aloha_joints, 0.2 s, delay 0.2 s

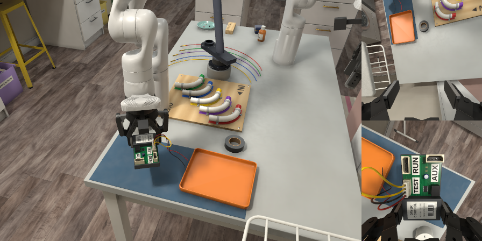R joints -38 14 -3 139 -1 20 14, 291 -487 103, 10 -5 -99, -38 -92 1, 64. L joints 38 41 15 51 -24 86 123, 542 -54 299, -6 -25 -97, -53 83 -18, 85. Camera 836 -709 670, -64 40 -65, 53 85 0
[0.657, 0.709, 0.262, 0.892, -0.423, 1.503, 2.141, 1.00, -0.667, 0.253, -0.051, 2.429, -0.022, 0.347, 0.245, 0.75]

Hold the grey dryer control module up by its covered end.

[0.673, 0.702, 0.251, 0.930, -0.454, 1.456, 2.088, 0.88, -0.747, 0.214, -0.179, 2.380, -0.031, 0.415, 0.509, 0.64]
